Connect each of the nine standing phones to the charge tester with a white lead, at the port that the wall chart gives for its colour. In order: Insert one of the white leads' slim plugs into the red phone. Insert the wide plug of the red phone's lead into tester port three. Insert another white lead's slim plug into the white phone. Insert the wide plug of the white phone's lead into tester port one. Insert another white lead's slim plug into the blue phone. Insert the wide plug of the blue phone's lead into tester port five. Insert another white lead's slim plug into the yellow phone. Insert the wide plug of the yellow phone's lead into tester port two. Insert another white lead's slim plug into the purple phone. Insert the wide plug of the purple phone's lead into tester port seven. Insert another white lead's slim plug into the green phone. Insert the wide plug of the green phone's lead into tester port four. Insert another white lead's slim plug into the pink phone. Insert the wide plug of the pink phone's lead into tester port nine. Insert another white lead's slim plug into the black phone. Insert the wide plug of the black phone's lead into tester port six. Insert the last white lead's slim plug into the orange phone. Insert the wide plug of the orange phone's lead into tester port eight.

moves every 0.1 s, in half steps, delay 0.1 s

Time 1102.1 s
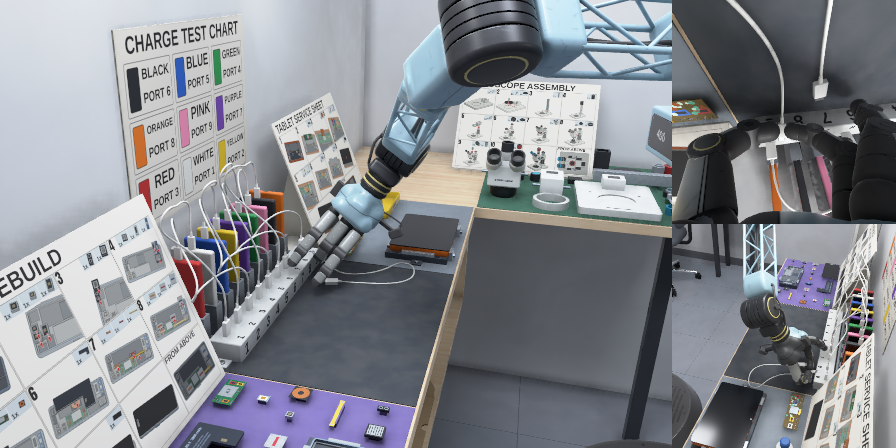C521 R493637552443582498476481405004t500483658i530595676m500510661r470594676e548517458

R500504500
hold
hold
hold
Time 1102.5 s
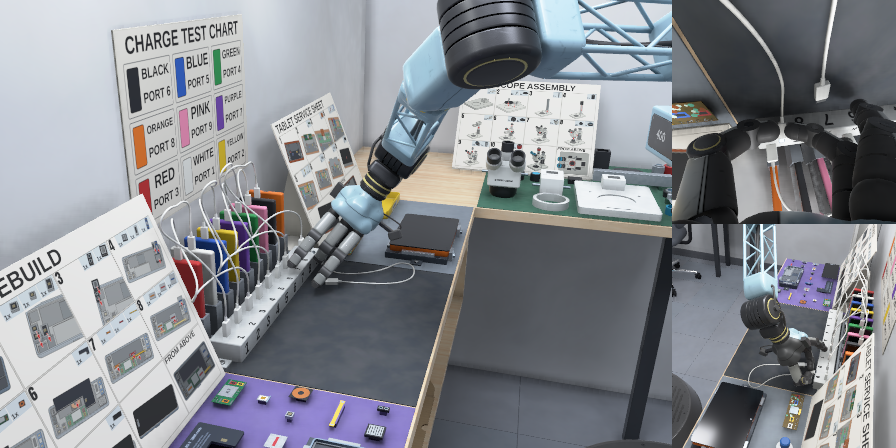C521 R493638553443582498476481405005t500483658i530595676m500510661r470594676e548518459

R498504501
R497506502
hold
hold
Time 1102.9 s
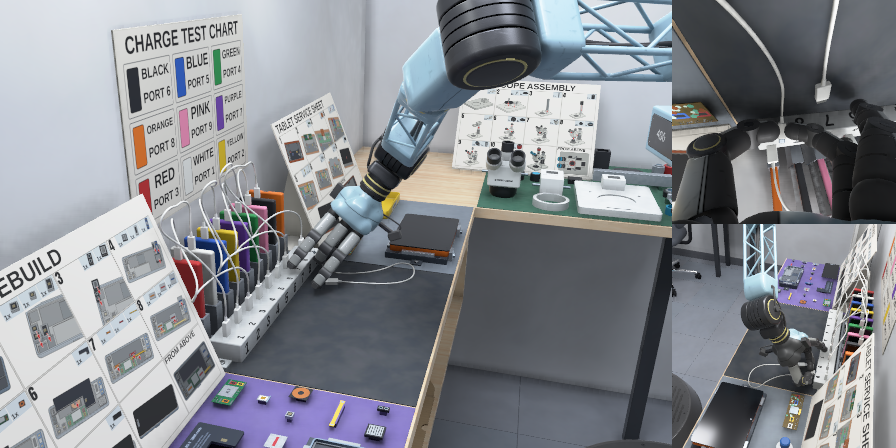C521 R493639553443582498476481405005t500483658i530595676m500511661r470594676e548518459

hold
Rt500503499m500496498
Rt500501500m500499500
Rt500499500m500501500
hold
Rt500498500m500502500
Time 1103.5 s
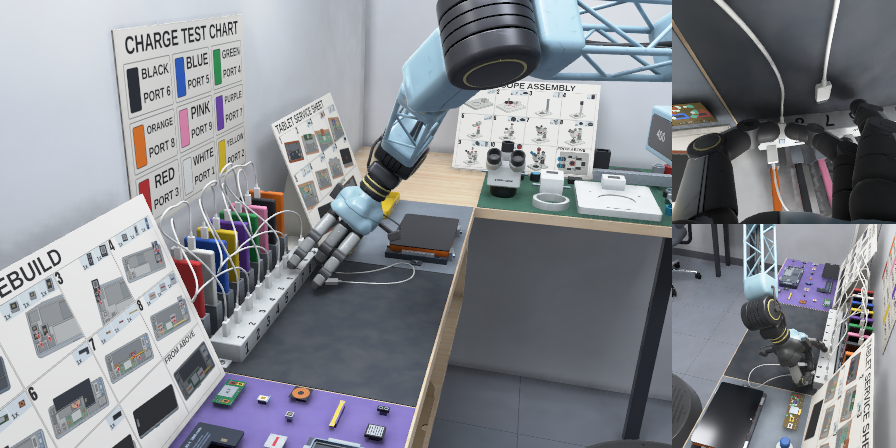C521 R493639553443582498476481405005t500483658i530595676m500511660r470594676e548518459

Rt500498500m500502500
Rt500494500i500502499m500506500r500502499
Rt500491500i500515492m500512500r500515492
Rt500493500i500517491m500510500r500520489
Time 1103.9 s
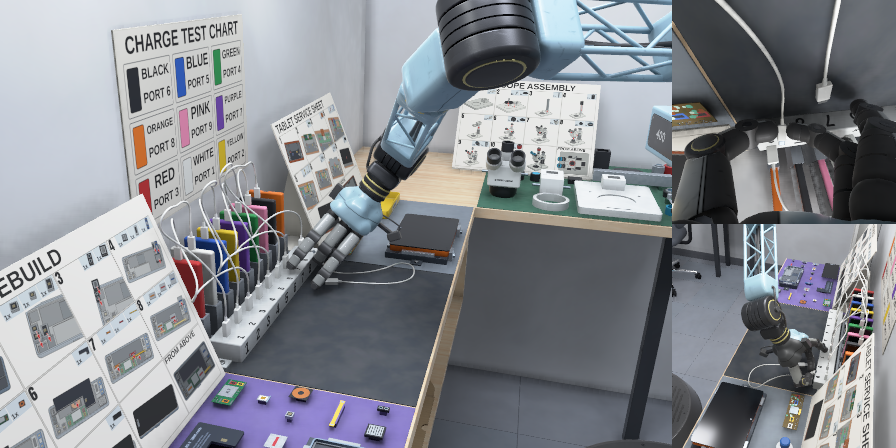C521 R492639553443582498476481405010t500480658i530595676m500514660r470594676e548519459

Rt500497500i500516490m500506500r500517490
Rt500501500i500515489m500501500r500515490
Ri500513490r500512491
Ri500510492r500510492
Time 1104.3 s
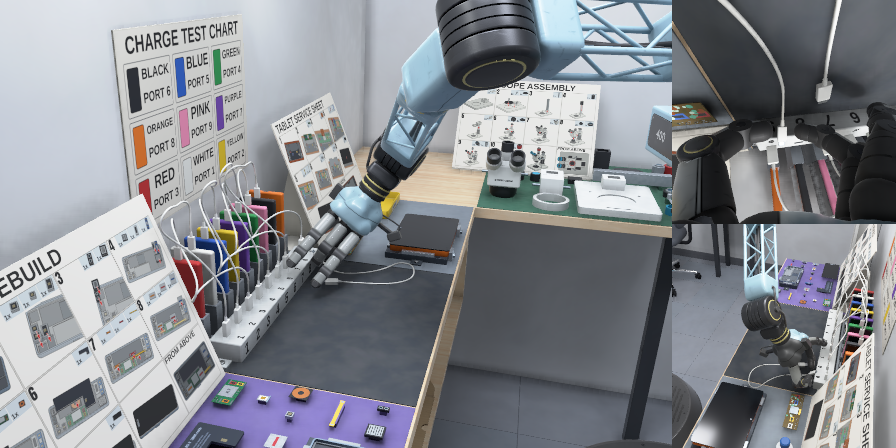C521 R492639553443582498476481405025t500474658i530614666m500523660r470615665e548519459

Ri500505495
R502496499i500502498
R507488501
R516476500i500501499
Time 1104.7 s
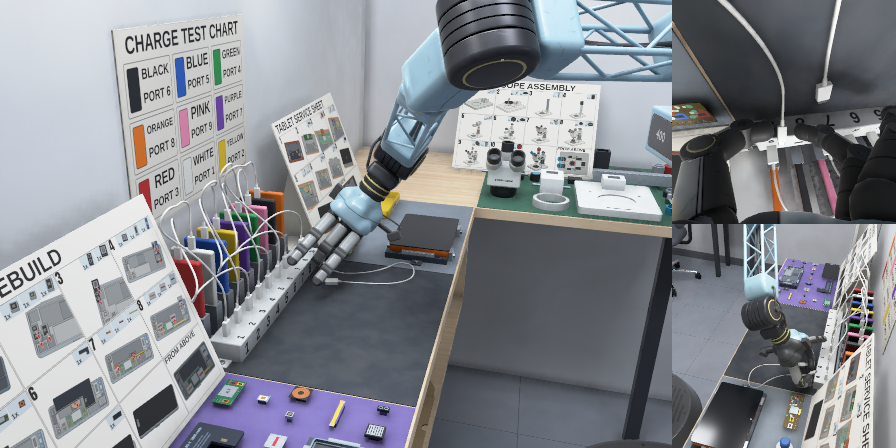C521 R493639553443582498476481405024t500475658i530623658m500522660r470624657e548518459

R523466501
R522468502e504480495
Ri500501500e502492495
hold
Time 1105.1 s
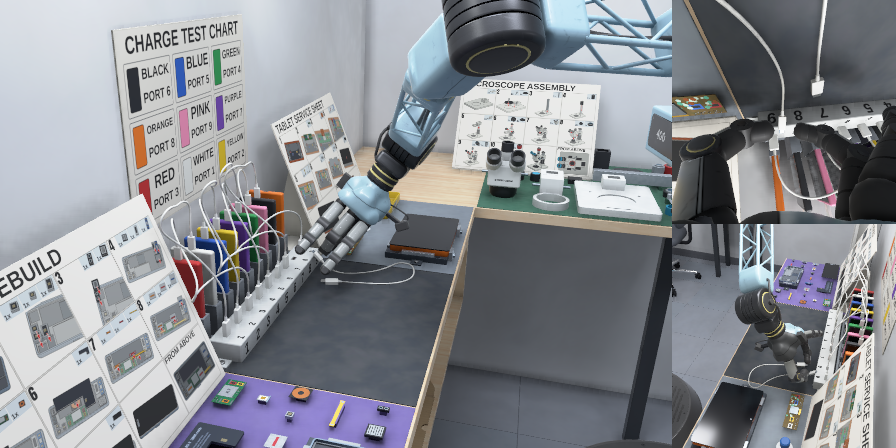C521 R497633553443582498476481405024t500475658i530624657m500522660r470624657e549514458

hold
hold
R500498500
hold
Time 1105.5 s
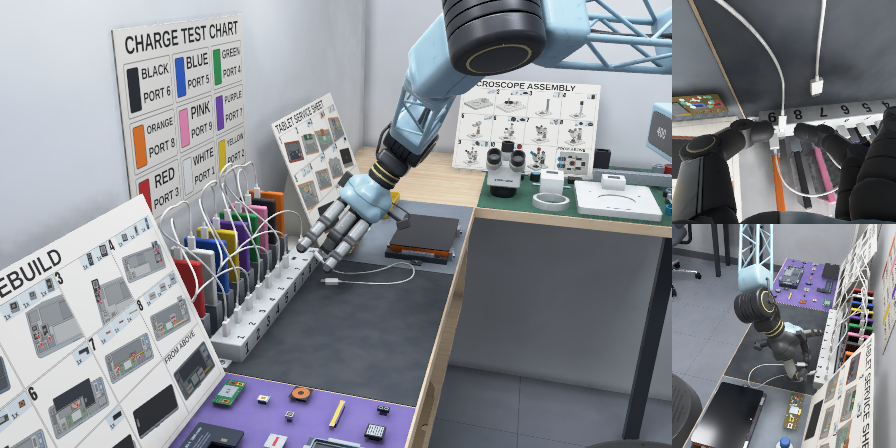C521 R497632553443582498476481405024t500475658i530625657m500522660r470624657e549514457

hold
hold
R497508499503500510500
R495514498507502521500
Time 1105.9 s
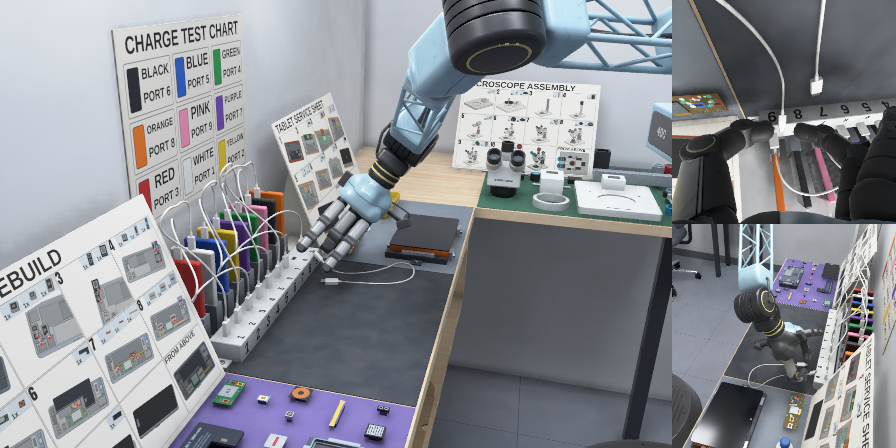C521 R497632553442582498476481405024t500475658i530625657m500522660r470624657e549514458

R495516498510502526500
R495514498510502526500
R491516500505500518500e501544486
R488516502
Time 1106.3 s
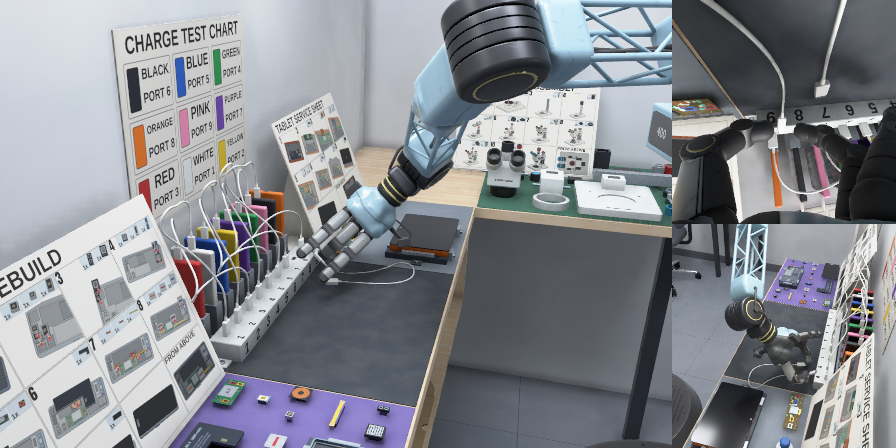C521 R495635553429571504478483404024t500475658i530625657m500522660r470624657e550522454

R488512502501500502500
R491508500
hold
hold
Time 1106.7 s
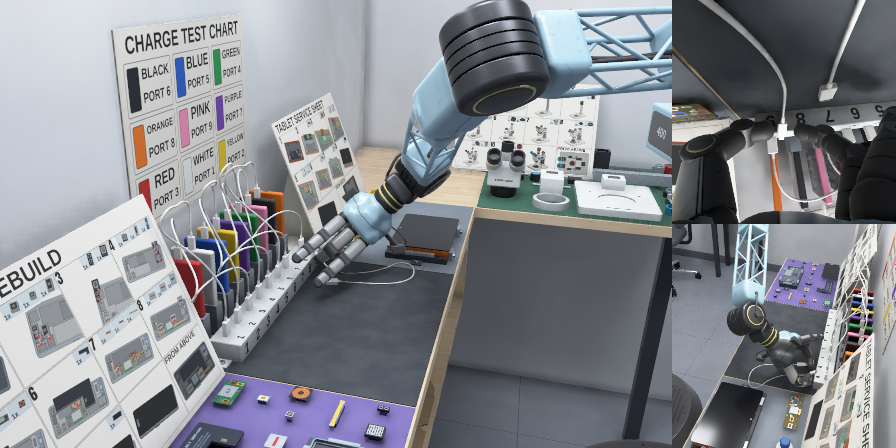C521 R493638553428570504478483404024t500475658i530625657m500522660r470624657e550526454

hold
Rt500503500m500496500
Rt500505500m500495500
Rm500495500
Rt500504500m500495500
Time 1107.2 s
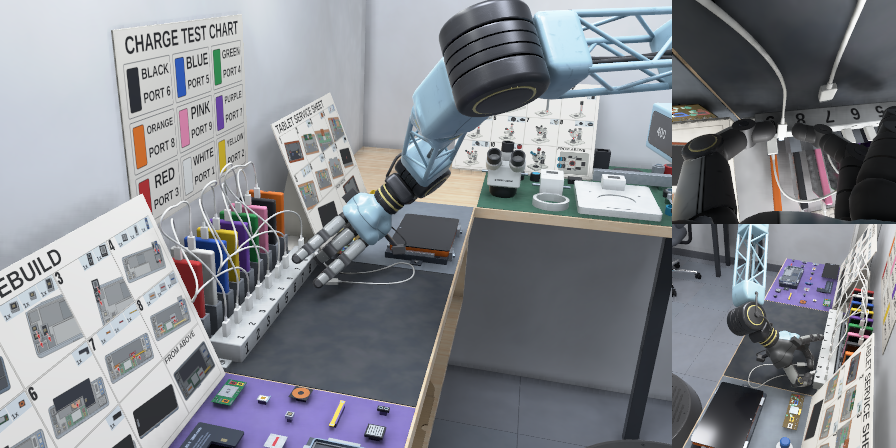C521 R493638553428570504478483404017t500478658i530625657m500519660r470624657e550526454

Rt500503500m500495500
Rt500503500m500495500
Rt500504500m500495500
Rt500504500m500495500
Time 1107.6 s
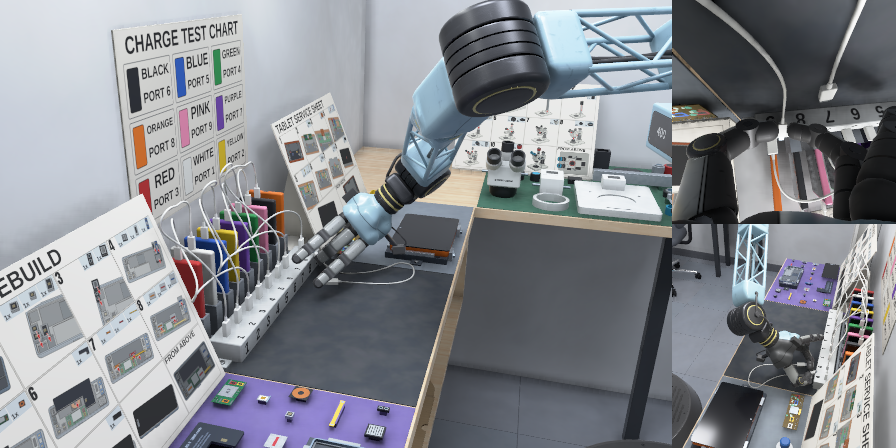C521 R493638553428570504478483404008t500482658i530625657m500513660r470624657e550526454

Rt500504500m500495500
Rt500500499m500499499
Rt500501498i500498501m500496497r500498502
Rt500502497i500495504m500494495r500493506
